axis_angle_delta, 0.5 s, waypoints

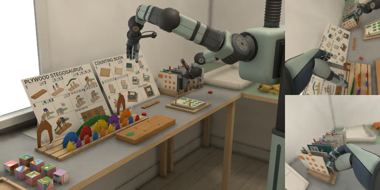R 703 -85 129, 84 22 -50, 25 -97 0, 7, tips 12 30 104, 21 49 105, 5 49 105, -8 34 55. L 530 372 325, 0 0 -100, -91 41 1, 81, tips 13 10 103, 18 -89 104, 3 -89 105, -11 -90 102. Base. Camera -914 1408 694, 76 -57 -30, -60 -80 0

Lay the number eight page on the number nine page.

right position: 2.8 0.9 -0.1; gripper: 0.7; thumb: 0.0 -0.1 0.0; index: 0.0 0.0 0.0; middle: 0.0 -0.1 0.0; ring: 0.0 0.0 0.0
left position: 0.0 0.0 0.0; rotation: 1.00 0.05 -0.04 0.1
base: 0.0 0.0 0.0
